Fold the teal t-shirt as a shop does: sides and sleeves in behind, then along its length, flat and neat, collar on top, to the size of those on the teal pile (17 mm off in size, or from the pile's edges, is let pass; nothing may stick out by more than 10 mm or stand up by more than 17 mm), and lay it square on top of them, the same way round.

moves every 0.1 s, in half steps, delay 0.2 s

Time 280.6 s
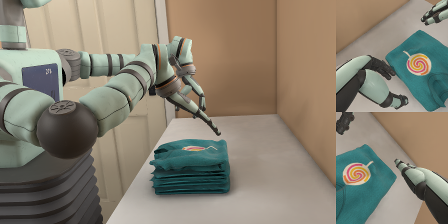C513 R506557423483598508598518496025t546587563i523620582m504629586e458529356 L511552464453587484412455517046t513490605i518432605m503431605e473515539

R497530518489500474500
R497534516491500474500
R498542512495500475500
R498550512498498479500
R500554508499500481500
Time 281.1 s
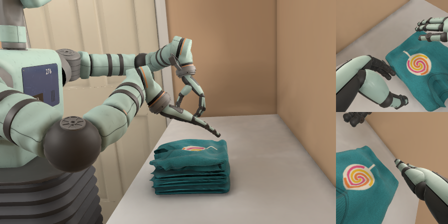C513 R507567428507600500600493495025t546587563i523620582m504629586e456538359 L511552464453587484412455517046t513490605i518432605m503431605e473515539

R501550504499500481500
R499536502500500485500
R499522502500500492500
hold
R498500499
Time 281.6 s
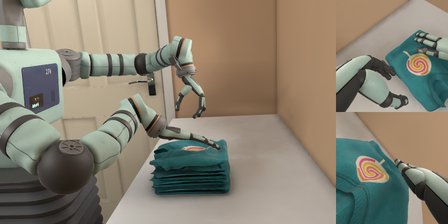C513 R508579429521598499598479495025t546587563i523620582m504629586e452546360 L511552464453587484412455517046t513490605i518432605m503431605e473515539

hold
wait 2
R499498498
R499500498
R496504499499500498500
R496506499
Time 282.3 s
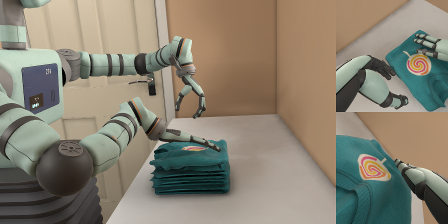C513 R508580429521598499598479495025t546587563i523620582m504629586e452546359 L511552464453587484412455517046t513490605i518432605m503431605e473515539

R498508499501500498500
R498508499501500498500
R498508499501500496500
R498508499
R498508499499500498500
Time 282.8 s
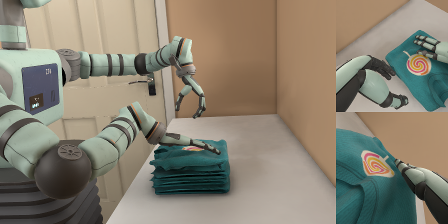C513 R508582429523597499597477495025t546587563i523620582m504629586e450548359 L511552464453587484412455517046t513490605i518432605m503431605e473515539

R498508499499500498500
R500508500499500496500
R498506499500500494500
R498506499500500494500
R500506500500500492500
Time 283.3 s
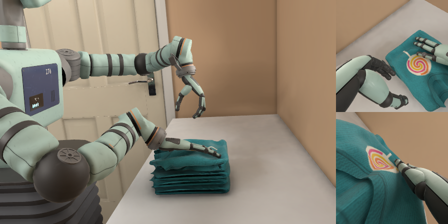C513 R508585429527596498596473495025t546587563i523620582m504629586e449550359 L511552464453587484412455517046t513490605i518432605m503431605e473515539

R500506500501500490500
R500504500499500489500
R500504500499500489500
R500506500499500489500
R500506500499500489500
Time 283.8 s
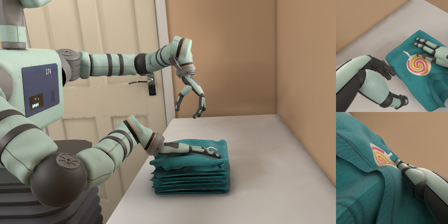C513 R509587429535594498593465495025t546587563i523620582m504629586e448552359 L511552464453587484412455517046t513490605i518432605m503431605e473515539

R500504500501500490500
R500502500501500490500
R501502498499500489500
R501502498
R500500500499500496500e504494499
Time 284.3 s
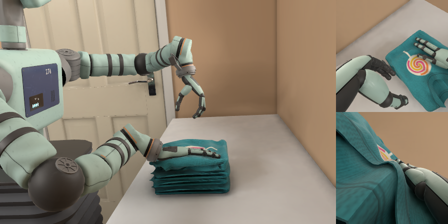C513 R510589429544590498589456496025t546587563i523620582m504629586e446554360 L511552464453587484412455517046t513490605i518432605m503431605e473515539

R500500500
R498498499501500498500
hold
hold
hold
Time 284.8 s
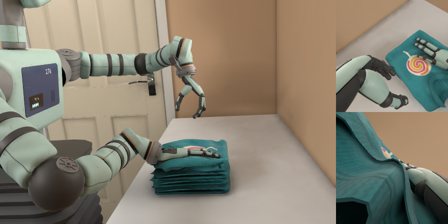C513 R510590429546589498588453496025t546587563i523620582m504629586e447553360 L511552464453587484412455517046t513490605i518432605m503431605e473515539

R498500499
R500502500
R500502500499500502500
R498502499
R498502499
Rt500500499
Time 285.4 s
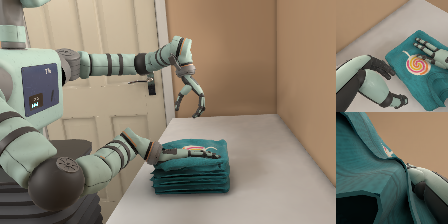C513 R510591429546589497589454496025t546587563i523620581m504629586e447553360 L511552464453587484412455517046t513490605i518432605m503431605e473515539

hold
Ri499500500
Rt501500500
hold
hold
R498492499501500502500
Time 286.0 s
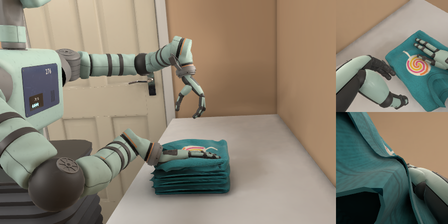C513 R510591429546589497589454496025t547587562i522621581m504629585e447553360 L511552464453587484412455517046t513490605i518432605m503431605e473515539

R498484499
R496472501499500502500
R493462502499500504500
R488458505501502504500e509492505
R483460509501506504500e507500512
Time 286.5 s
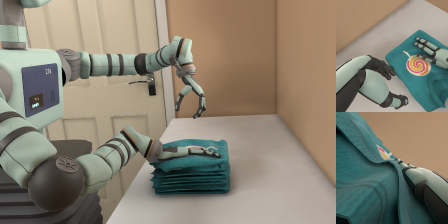C513 R510587429544590498590456496025t547587562i522621581m504629585e447552359 L511552464453587484412455517046t513490605i518432605m503431605e473515539

R471466518501506504500e499514523
R456474526499506502500e492528533
R450486529500508500500e486538540
R451496529500508500500e483540541
R456504526498508499500i501500500e480536538
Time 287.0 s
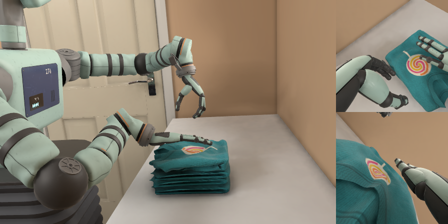C513 R502579434541591496591459491025t547587562i522621581m504629585e446558366 L511552464453587484412455517046t513490605i518432605m503431605e473515539

R462508522499508498500
R472508517
R480508511500502500500
R490504505500502500500
hold
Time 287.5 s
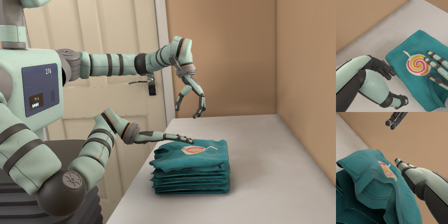C513 R493581440541591493590458486025t547587562i523621581m504629586e441566374 L511552464453587484412455517046t513490605i518432605m503431605e473515539

hold
hold
R496498499
R496500499501500498500
R499502498
R499504498
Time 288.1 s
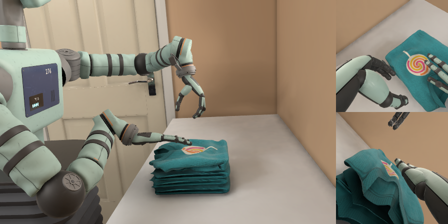C513 R492581441541591493590458485025t547587562i523621581m504629586e440566375 L511552464453587484412455517046t513490605i518432605m503431605e473515539

R498506499499500498500
R498506499
R498506499
R496508499
R496508499
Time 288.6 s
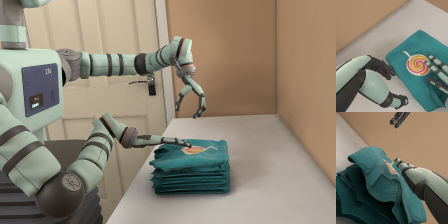C513 R492583441543590493589457485025t547587562i523621581m504629586e440566374 L511552464453587484412455517046t513490605i518432605m503431605e473515539

R498508499501500498500
R498508499
R498508499
R498508499e507494496
R498508499499500498500
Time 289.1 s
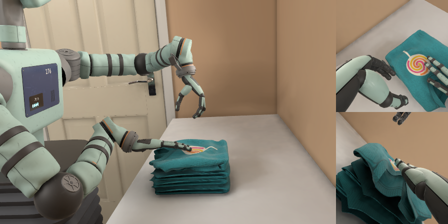C513 R492587441543590493589456485025t547587562i523621581m504629586e440567374 L511552464453587484412455517046t513490605i518432605m503431605e473515539

R498506499
R498506499
R496506499
R496506499501500498500
R498504499
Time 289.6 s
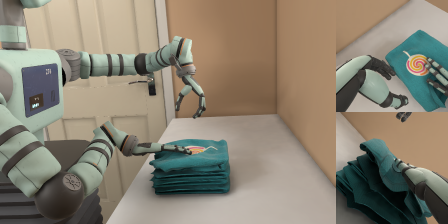C513 R492589441544589492588455485025t547587562i523621581m504629586e440566373 L511552464453587484412455517046t513490605i518432605m503431605e473515539

R498502499
hold
hold
hold
hold
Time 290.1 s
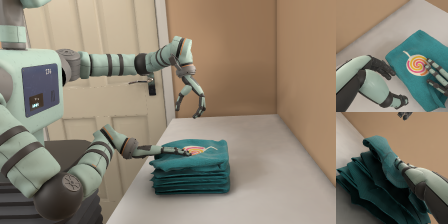C513 R492591441545589492588454485025t547587562i523621581m504629585e440566373 L511552464453587484412455517046t513490605i518432605m503431605e473515539

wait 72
R498488499
R498476499501500502500
R496462499501498504500
R497450497501496504500e509490497
R497454495501490502500e517478484
R501464490499482502500
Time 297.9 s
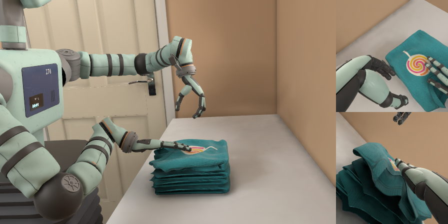C513 R491583440543590494589457486025t547587562i523621581m504629586e440566373 L511552464453587484412455517046t513490605i518432605m503431605e473515539

R508474480499476502500
R514478469500472500500
R516482461500468500500
R517484457500468500500e514414412
R519486460502468501500e505414420
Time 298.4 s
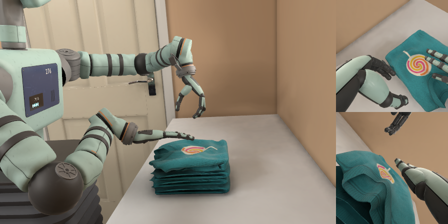C513 R494577434542591503590458508025t547587562i523621581m504629586e446552357 L511552464453587484412455517046t513490605i518432605m503431605e473515539

R520490462502468501500e494422429
R517494465500468500500e486432442
R515496471502470501500e483442453
R514496475502470499500e482452461
R513500477502468499500e483458468
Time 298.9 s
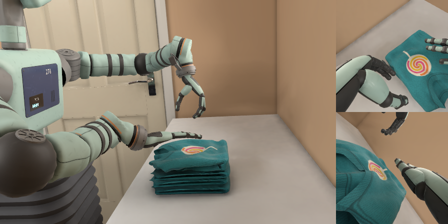C513 R500575425540590516584457534025t547587562i523621581m504629586e444532339 L511552464453587484412455517046t513490605i518432605m503431605e473515539

R515502479502468499500e487464475
R514502481502468499500
R514504481502468499500
R512506483502470499500
R510506486502472499500
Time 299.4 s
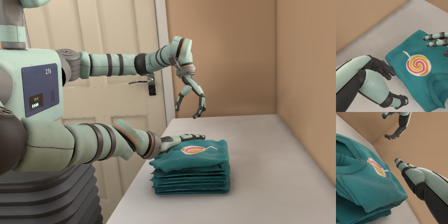C513 R504576419535589529569455557025t547587562i523621581m504629586e440522332 L511552464453587484412455517046t513490605i518432605m503431605e473515539

R507506490502476499500
R506504494502482499500
R503502497502490499500
R500498500500496500500
R498496501500498500500
